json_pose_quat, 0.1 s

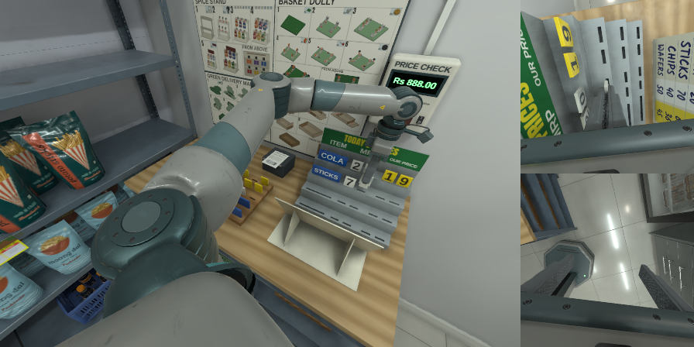R 458 -392 350, 0 0 -100, 0 -100 0, 128. L 683 307 174, 0 1 -100, -91 -42 0, 5. Base. Head 57 41. Camera 102 71 638, 41 64 -65, 84 -54 0
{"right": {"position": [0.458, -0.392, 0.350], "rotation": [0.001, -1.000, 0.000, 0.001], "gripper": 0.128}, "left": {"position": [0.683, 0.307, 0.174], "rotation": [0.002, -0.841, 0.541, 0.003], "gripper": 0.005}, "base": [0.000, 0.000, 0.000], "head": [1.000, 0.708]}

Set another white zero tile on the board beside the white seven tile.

{"right": {"position": [0.457, -0.392, 0.350]}, "left": {"position": [0.682, 0.307, 0.165], "rotation": [0.001, -0.841, 0.541, 0.000], "gripper": 0.000}}
